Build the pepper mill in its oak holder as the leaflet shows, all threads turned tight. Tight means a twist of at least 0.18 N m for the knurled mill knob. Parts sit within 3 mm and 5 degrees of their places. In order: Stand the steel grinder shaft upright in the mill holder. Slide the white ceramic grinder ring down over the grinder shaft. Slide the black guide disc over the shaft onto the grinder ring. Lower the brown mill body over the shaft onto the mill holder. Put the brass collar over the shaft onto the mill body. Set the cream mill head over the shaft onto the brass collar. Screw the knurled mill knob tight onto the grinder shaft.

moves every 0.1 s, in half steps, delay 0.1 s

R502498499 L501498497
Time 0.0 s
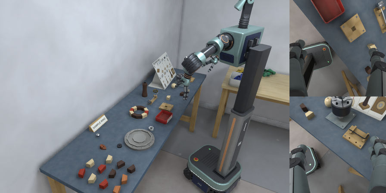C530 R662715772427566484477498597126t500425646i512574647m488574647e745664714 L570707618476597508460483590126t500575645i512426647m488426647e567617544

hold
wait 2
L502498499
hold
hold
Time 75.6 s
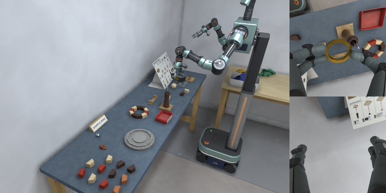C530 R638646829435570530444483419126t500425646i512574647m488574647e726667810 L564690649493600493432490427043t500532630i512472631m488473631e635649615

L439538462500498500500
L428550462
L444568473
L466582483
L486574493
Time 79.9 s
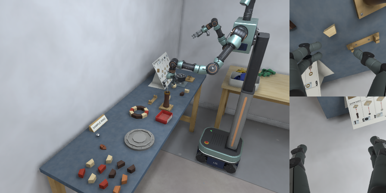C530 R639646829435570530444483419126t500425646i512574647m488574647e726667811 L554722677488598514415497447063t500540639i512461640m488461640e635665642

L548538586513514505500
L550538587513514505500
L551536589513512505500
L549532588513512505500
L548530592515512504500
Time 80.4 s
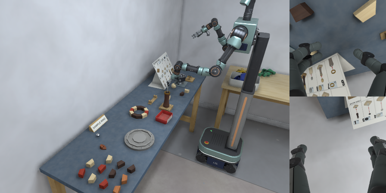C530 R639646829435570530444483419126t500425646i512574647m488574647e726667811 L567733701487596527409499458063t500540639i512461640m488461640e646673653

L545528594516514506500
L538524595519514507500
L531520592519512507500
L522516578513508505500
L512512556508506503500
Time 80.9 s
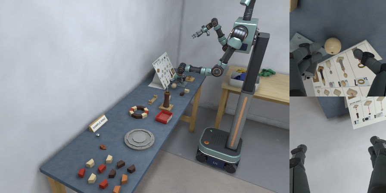C530 R639646829435570530444483419126t500425646i512574647m488574647e726667810 L577740727486590542405500469063t500540639i512461640m488461640e655677666

L507506530
hold
hold
hold
hold
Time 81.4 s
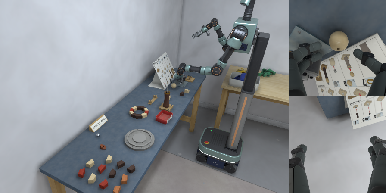C530 R639646829435570530444483419126t500425646i512574647m488574647e726667811 L578741733486588545404500470063t500540639i512461640m488461640e656677671

hold
L500500496
hold
hold
hold
L500516509
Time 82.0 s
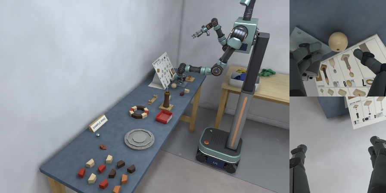C530 R639646829435570530444483419126t500425646i512574647m488574647e726667811 L578741733486588545404500470063t500540639i512461640m488461640e656677670

L496534520
L493540523501500502500
L494538520
L495534518
L497526512
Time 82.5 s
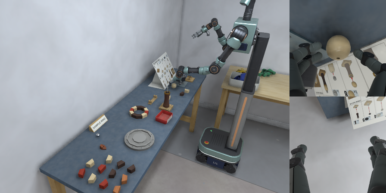C530 R639646829435570530444483419126t500425646i512574647m488574647e726667811 L576751738486588545404500471063t500540639i512461640m488461640e652675675

L500518509
L501512506
L501506502
hold
hold
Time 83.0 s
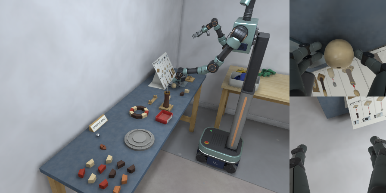C530 R639646829435570530444483419126t500425646i512574647m488574647e726667811 L576755740486588545404500470063t500540639i512461640m488461640e649673678

Lt500498498i500504495m500504495
Lt500495493i500505493m500505493
Li500505493m500505493
Li500504494m500504494
Lt500498498i500504497m500505497
Lt500499499i500504498m500505498
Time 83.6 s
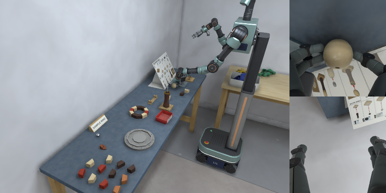C530 R639646829435570530444483419126t500425646i512574647m488574647e726667811 L576755740486588545404500470050t500535632i512468632m488468632e649673678

Lt500498498i500504500
Lt500500502i500499500m500505500
Lt500499502i500501499m500501499
Lt500496501i500503498m500503499
Lt500492499i500506498m500504498
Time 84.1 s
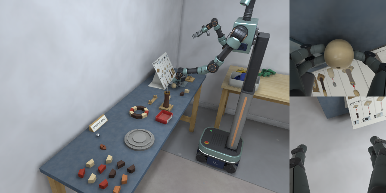C530 R639646829435570530444483419126t500425646i512574647m488574647e726667811 L576755740486588545404500470048t500536633i512470631m488471631e649673678

Lt500492498
Lt500492496i500506499m500506499
hold
hold
L501468497499496498500
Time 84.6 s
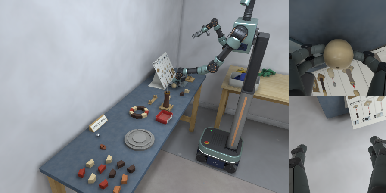C530 R639646829435570530444483419126t500425646i512574647m488574647e726667811 L576755740486588545404500470045t500533632i512471631m488472631e649673678

L499436494499490498500
L497418479498480496500
L494418463497472493500
L486424445494466492500
L480436432494466492500
